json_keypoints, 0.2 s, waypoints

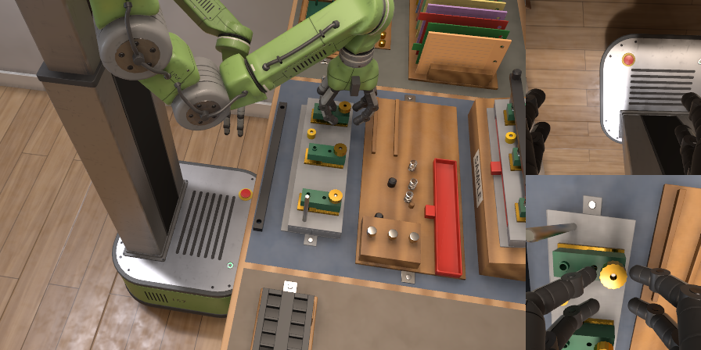R 401 -38 893, 0 0 -100, 99 14 0, 31, tips 18 -23 146, 18 24 146, -18 23 146, -18 -23 146. L 126 180 602, 0 0 -100, 0 -100 0, 126, tips 18 74 147, 18 -74 147, -18 -74 147, -18 74 147. Base. Camera 357 -750 1692, -10 55 -83, 99 17 -1
{"right": {"points": [400.9, -37.8, 1013.0, 376.2, -41.6, 892.9, 426.7, -34.5, 893.1], "thumb": [18.0, -23.4, 146.3], "index": [18.4, 23.6, 146.3], "middle": [-18.4, 22.6, 146.5], "ring": [-18.4, -22.6, 146.4]}, "left": {"points": [126.5, 179.6, 722.4, 126.4, 106.5, 602.4, 126.4, 252.6, 602.4], "thumb": [18.4, 74.0, 146.6], "index": [18.4, -74.1, 146.5], "middle": [-18.4, -74.1, 146.5], "ring": [-18.4, 74.1, 146.5]}, "base": [0.0, 0.0, 0.000]}

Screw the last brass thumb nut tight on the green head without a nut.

{"right": {"points": [409.3, -34.9, 1012.6, 389.7, -50.9, 892.6, 429.7, -19.0, 892.7], "thumb": [18.0, -23.3, 146.4], "index": [18.4, 24.4, 146.7], "middle": [-18.4, 22.9, 146.6], "ring": [-18.4, -23.0, 146.6]}, "left": {"points": [126.6, 179.7, 722.4, 126.5, 106.6, 602.4, 126.5, 252.7, 602.4]}, "base": [-0.2, 0.1, 0.000]}
